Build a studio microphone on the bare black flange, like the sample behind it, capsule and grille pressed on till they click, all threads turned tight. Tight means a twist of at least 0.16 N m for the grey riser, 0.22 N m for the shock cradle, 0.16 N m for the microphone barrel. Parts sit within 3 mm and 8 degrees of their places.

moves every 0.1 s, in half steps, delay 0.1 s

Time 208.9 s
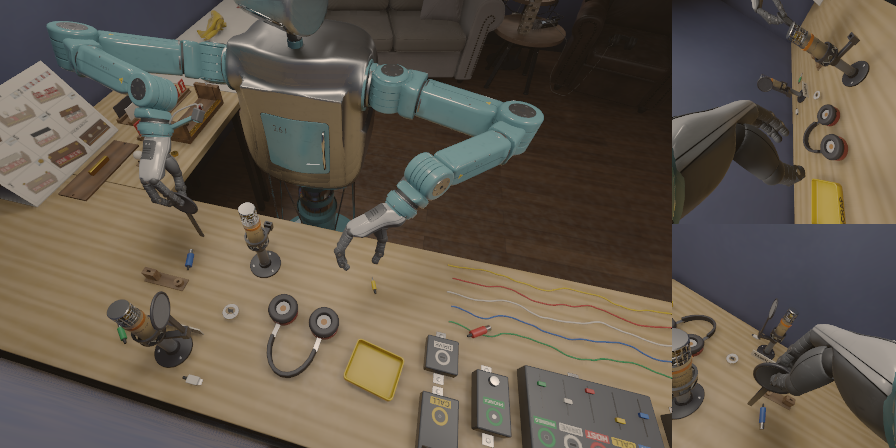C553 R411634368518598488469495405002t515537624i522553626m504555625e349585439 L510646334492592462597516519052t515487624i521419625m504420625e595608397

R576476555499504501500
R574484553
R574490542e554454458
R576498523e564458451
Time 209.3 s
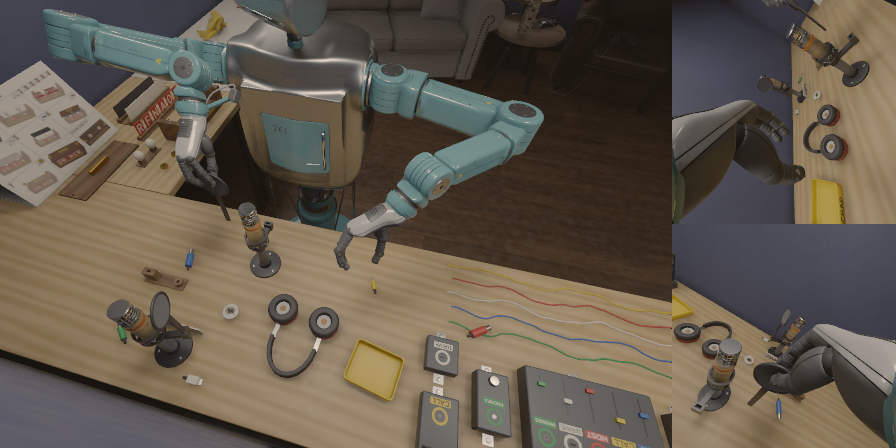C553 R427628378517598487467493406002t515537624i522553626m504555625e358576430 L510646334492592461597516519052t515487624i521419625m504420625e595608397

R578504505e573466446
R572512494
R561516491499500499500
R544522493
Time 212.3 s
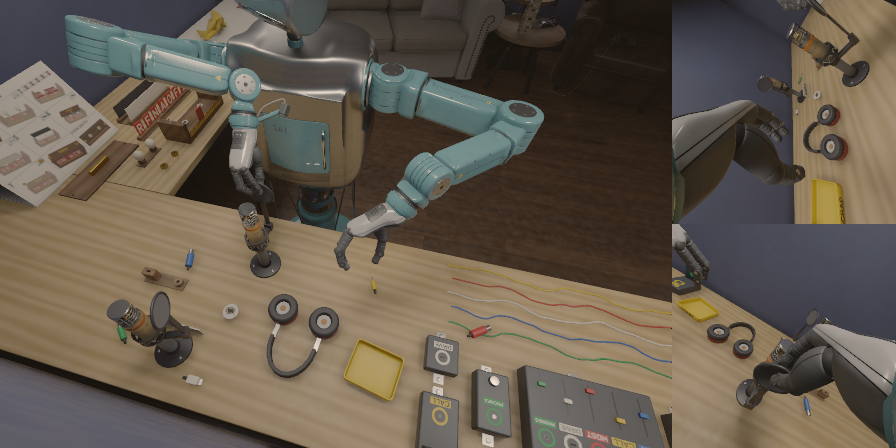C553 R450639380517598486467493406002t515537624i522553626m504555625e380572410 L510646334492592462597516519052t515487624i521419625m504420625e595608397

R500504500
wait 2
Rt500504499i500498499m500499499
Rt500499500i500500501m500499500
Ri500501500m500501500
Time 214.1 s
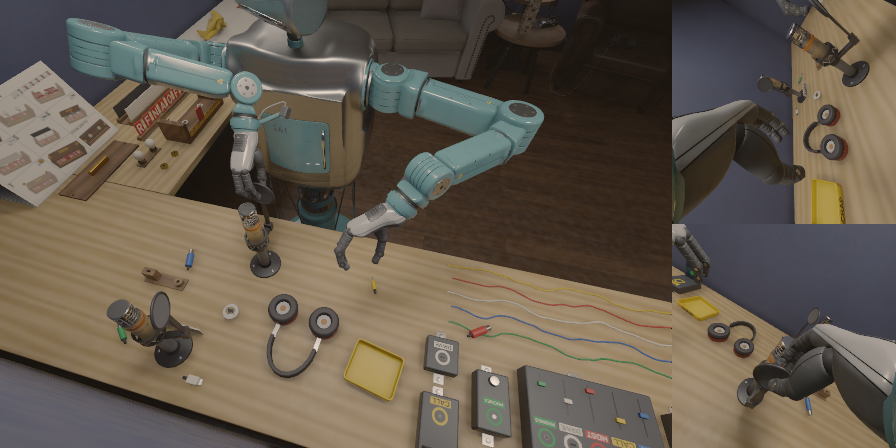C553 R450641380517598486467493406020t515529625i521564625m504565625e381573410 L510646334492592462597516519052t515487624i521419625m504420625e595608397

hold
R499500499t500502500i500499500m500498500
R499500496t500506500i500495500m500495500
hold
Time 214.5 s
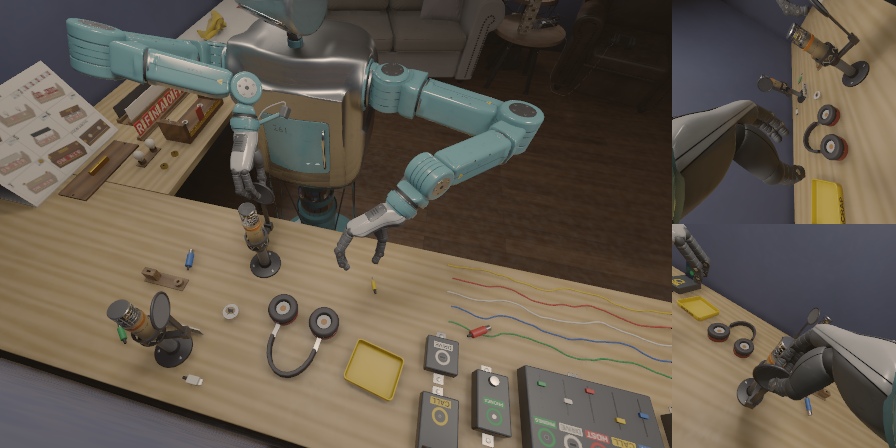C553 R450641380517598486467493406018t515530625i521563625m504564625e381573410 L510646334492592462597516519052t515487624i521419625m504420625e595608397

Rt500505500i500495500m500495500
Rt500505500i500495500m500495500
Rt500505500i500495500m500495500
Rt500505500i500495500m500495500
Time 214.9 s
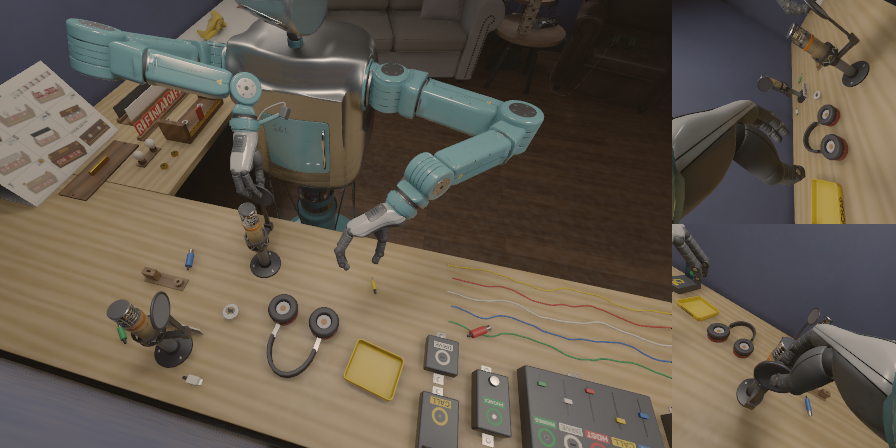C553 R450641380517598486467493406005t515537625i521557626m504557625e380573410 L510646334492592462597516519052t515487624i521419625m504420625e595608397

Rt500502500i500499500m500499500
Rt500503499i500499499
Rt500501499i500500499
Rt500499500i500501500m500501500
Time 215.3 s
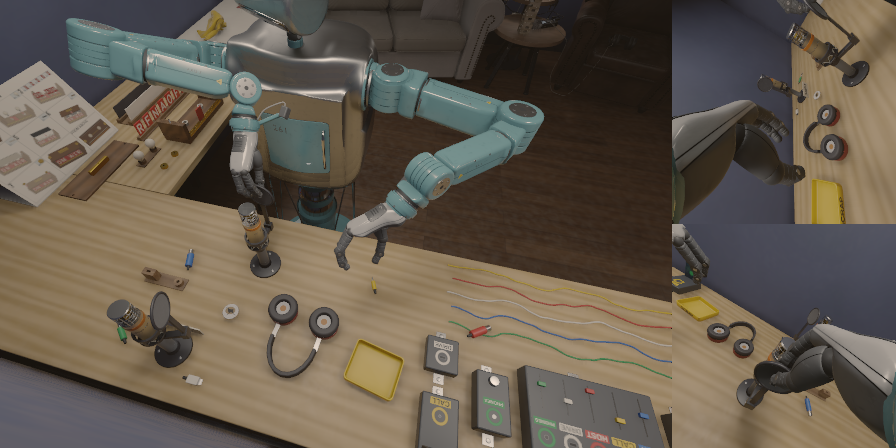C553 R450641380517598486467493406003t515538625i521556626m504556626e380573410 L510646334492592462597516519052t515487624i521419625m504420625e595608397

Rt500498500i500501500
Rt500498500i500502500m500502500
Rt500497500i500503500m500503500
Rt500494500i500506500m500506500
Rt500493500i500506500m500506500
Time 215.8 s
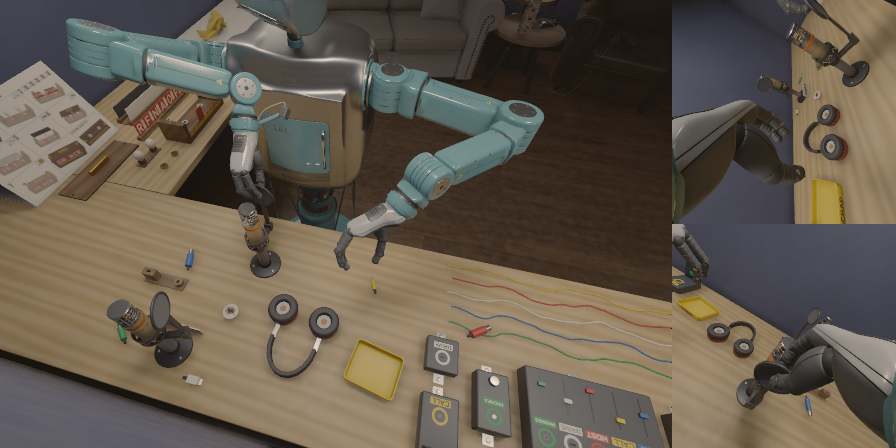C553 R450641380517598486467493406010t515534625i521559626m504559626e380573410 L510646334492592462597516519052t515487624i521419625m504420625e595608397

Rt500496499
hold
hold
hold
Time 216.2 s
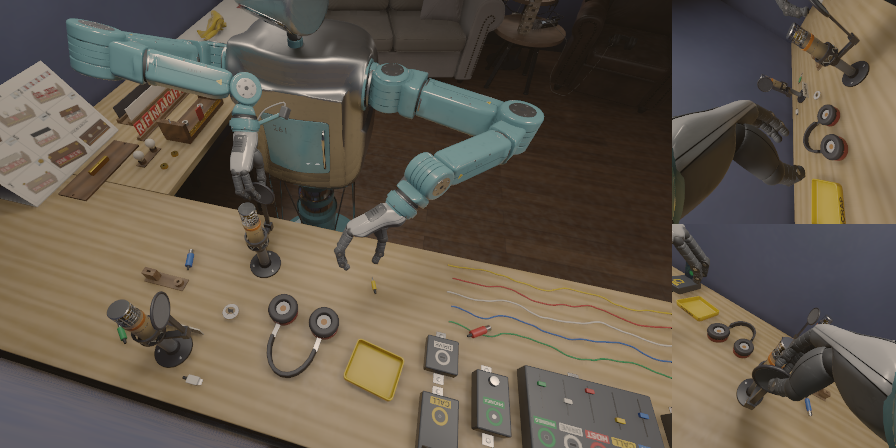C553 R450641380517598486467493406020t515529624i521564626m504564626e380573410 L510646334492592462597516519052t515487624i521419625m504420625e595608397

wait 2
Rt500505500i500494500m500494499
hold
Ri500494500m500494500
Rt500504500i500494500m500495500
Rt500504500i500494500m500495500
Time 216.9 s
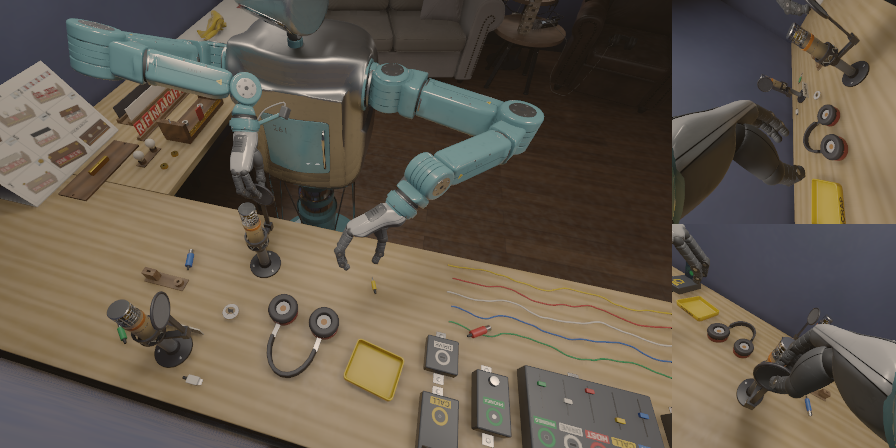C553 R450641380517598486467493406009t515534624i521558626m504558625e380573410 L510646334492592462597516519052t515487624i521419625m504420625e595608397

Rt500504500i500493499m500494499
Rt499500500i500497499m500499500
Rt500504498i500497498m501500499
Rt501509497i499496498m501499499
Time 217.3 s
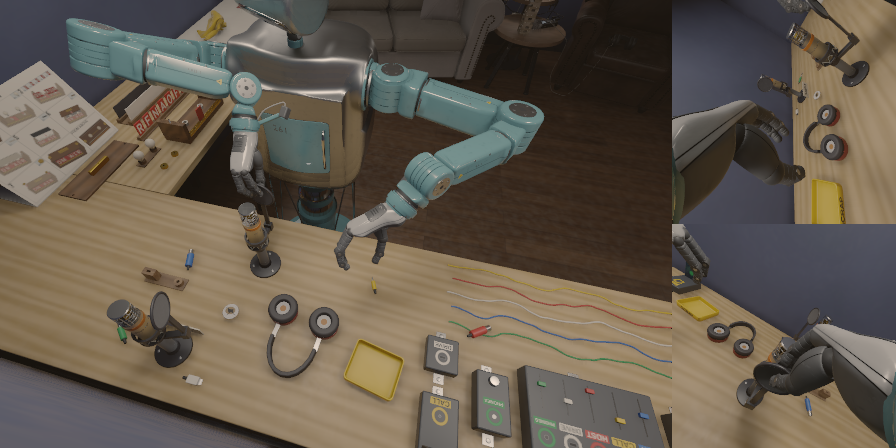C553 R450641380517598486467493406004t515535625i521553626m504554625e380573410 L510646334492592462597516519052t515487624i521419625m504420625e595608397

hold
Rt501507498
Ri500495498m500497499
hold
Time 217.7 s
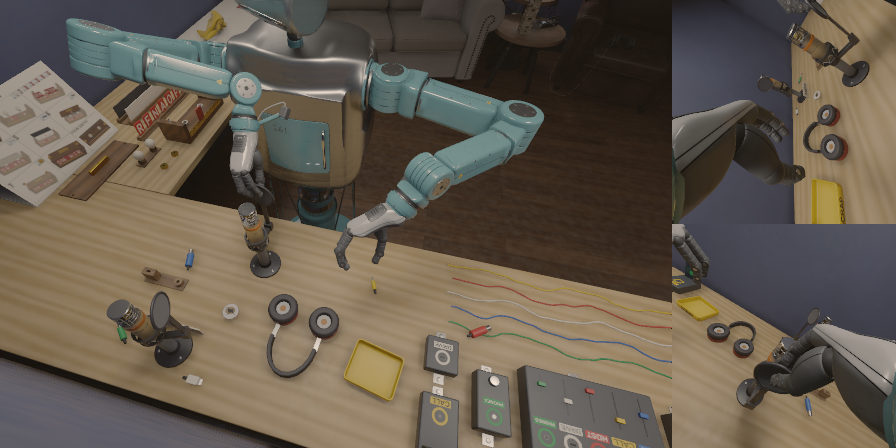C553 R450641380517598486467493406002t515537624i521554625m504555625e380573410 L510646334492592462597516519052t515487624i521419625m504420625e595608397

hold
Rt500503499i500498499m500499499
Rt500501500i499500500m500501500
Rt500499500i500501500
Rt500498500i500502500m500502500
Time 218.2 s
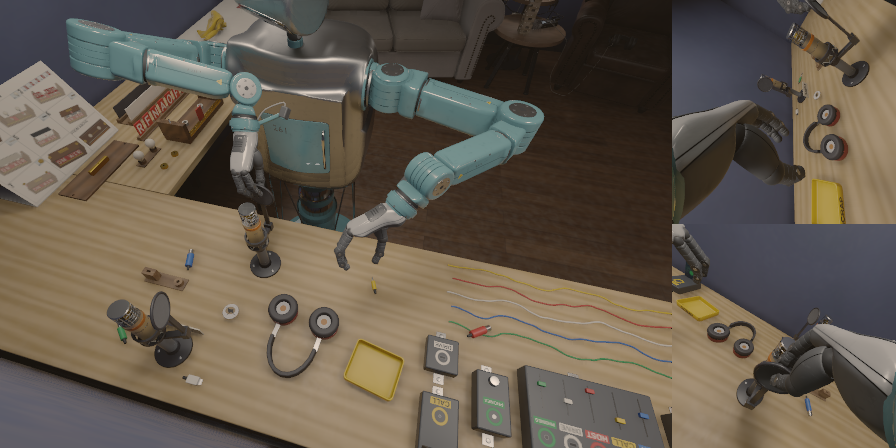C553 R450641380517598486467493406004t515536624i521554625m504555625e380573410 L510646334492592462597516519052t515487624i521419625m504420625e595608397

Rt500498500i500502500m500502500
Rt500497500i500503500m500503500
Rt500494500i500508500m500508500
Rt500496500
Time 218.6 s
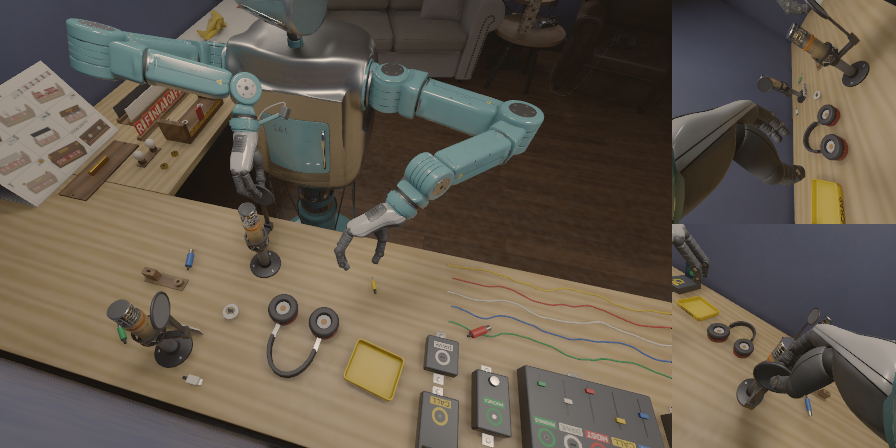C553 R450641380517598486467493406010t515533624i521557625m504558625e380573410 L510646334492592462597516519052t515487624i521419625m504420625e595608397

hold
Ri500502500
hold
hold
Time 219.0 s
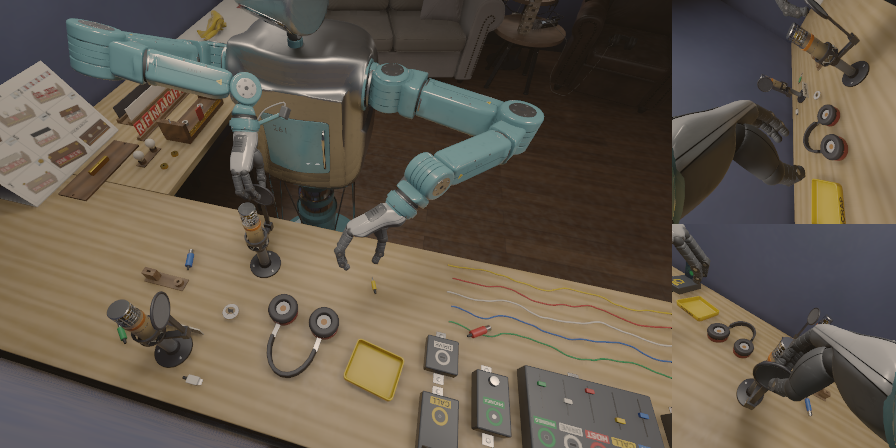C553 R450641380517598486467493406019t515530624i521564625m504564625e380573410 L510646334492592462597516519052t515487624i521419625m504420625e595608397

hold
hold
hold
hold
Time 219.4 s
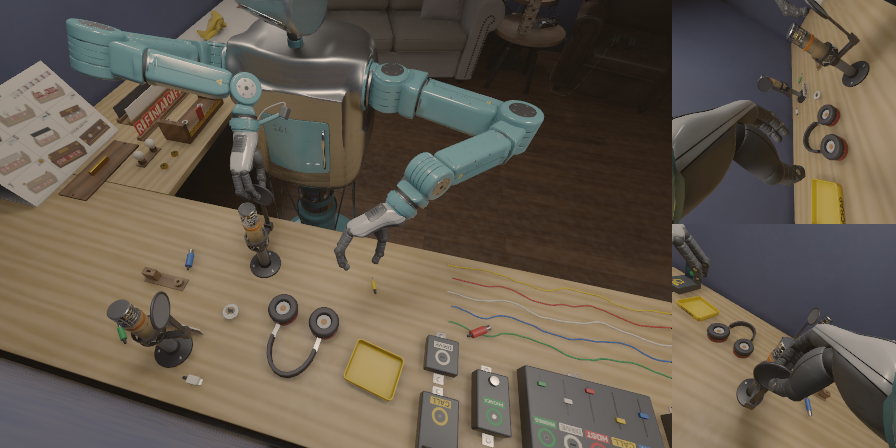C553 R450641380517598486467493406019t515530624i521564625m504564625e380573410 L510646334492592462597516519052t515487624i521419625m504420625e595608397

R500490503t500497500i500503500m500502500
R499478501t500492500i500508500m500508500e498482513
R493460499500498503500t500487500i500513500m500513500
R483448494503492506500t500484500i500516500m500516500
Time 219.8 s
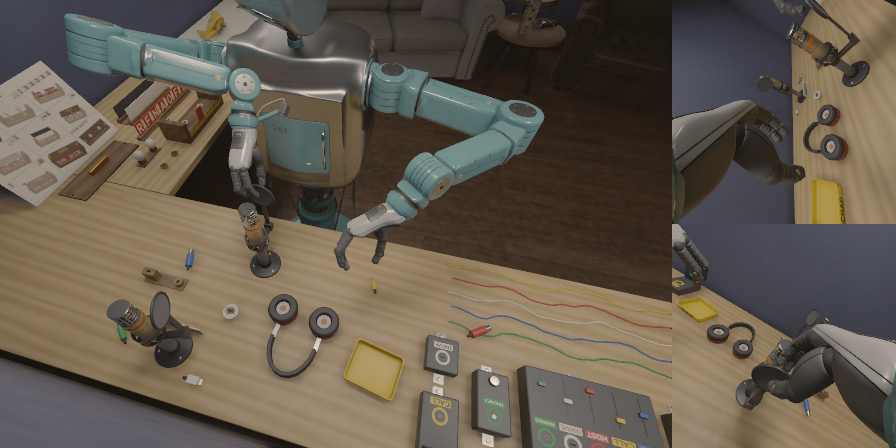C553 R450637380517598486467493406030t515525624i521569625m504570625e380572411 L510646334492592461597516519052t515487624i521419625m504420625e595608397

R461444488504482513500t500487500i500513500m500512500
R438448482507470518500i500507500m500507500
R411462481508460520500
R391478483508452520500
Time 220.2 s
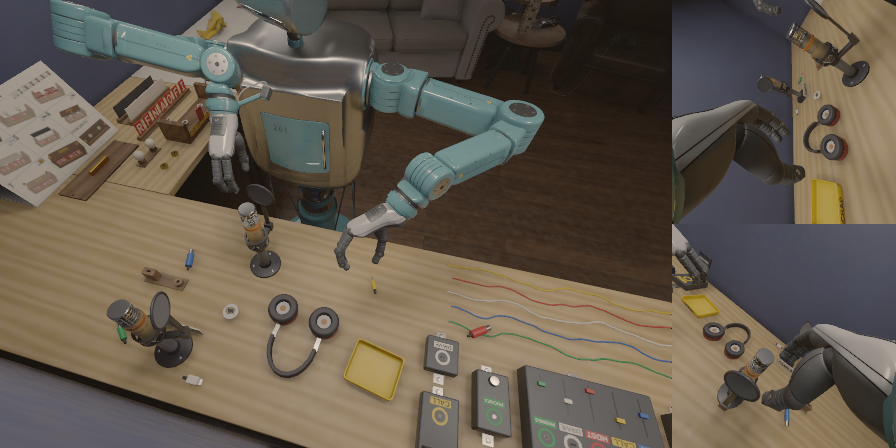C553 R439626377509599492483494402059t515510624i521584625m504584625e371569420 L510646334492592461597516519052t515487624i521419625m504420625e595608397

R379492487505446517500e398560596
R376498490500444514500e410566605
R376500490487444513500
R377500492476446515500
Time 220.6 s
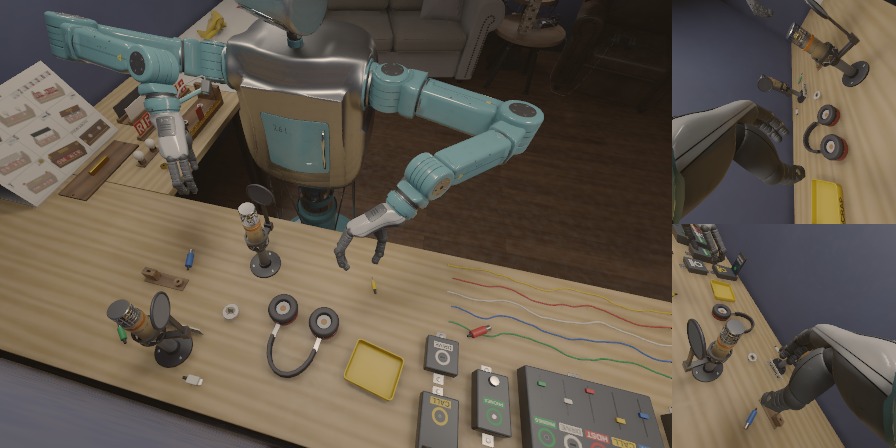C553 R414624375500600495522496403060t515509624i521584625m504584625e350581440 L510646334492592462597516519052t515487624i521419625m504420625e595608397

R377504492470446521500
R380510492467448526500
R391516489471452528500
R407516490478460527500
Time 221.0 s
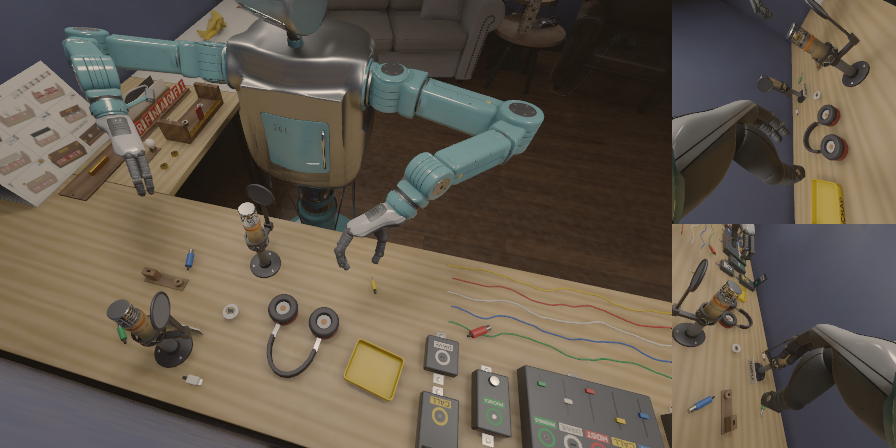C553 R388626372492596473558482421060t515509624i521584625m504584625e340596461 L510646334492592462597516519052t515487624i521419625m504420625e595608397

R434514492488472522500
R459510495496482516500
R480506497
R493502499500498503500
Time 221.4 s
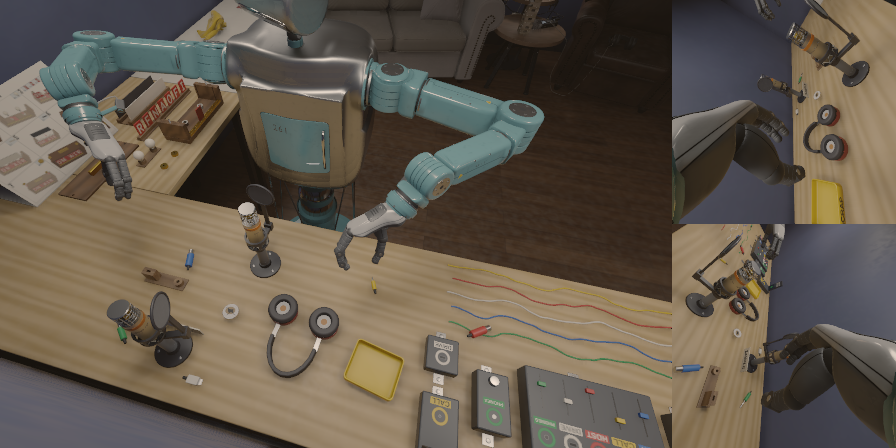C553 R375628370486592463574485434060t515509624i521584625m504584625e339601468 L510646334492592462597516519052t515487624i521419625m504420625e595608397

hold
hold
hold
hold
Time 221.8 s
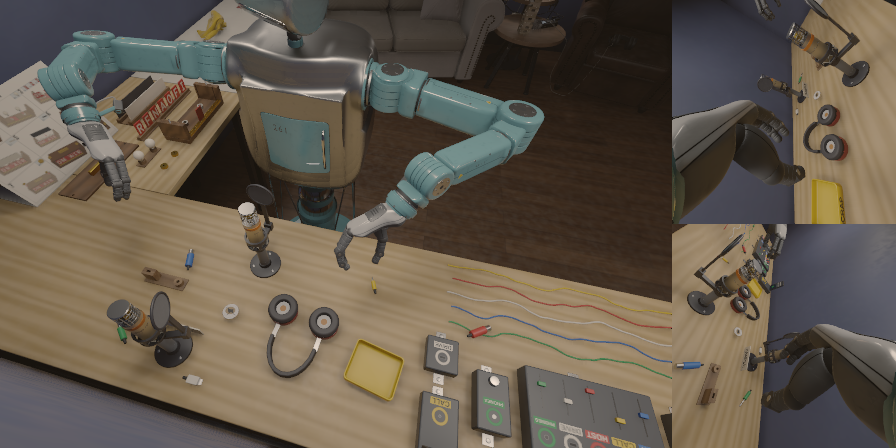C553 R375628370485592463574486434060t515509624i521584625m504584625e339601468 L510646334492592462597516519052t515487624i521419625m504420625e595608397

hold
hold
hold
hold
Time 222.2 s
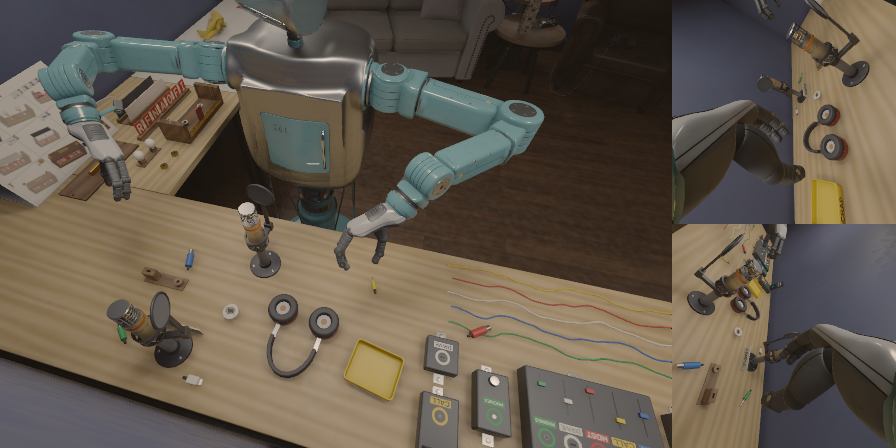C553 R375628370485592463574486434060t515509624i521584625m504584625e339601468 L510646334492592462597516519052t515487624i521419625m504420625e595608397

done
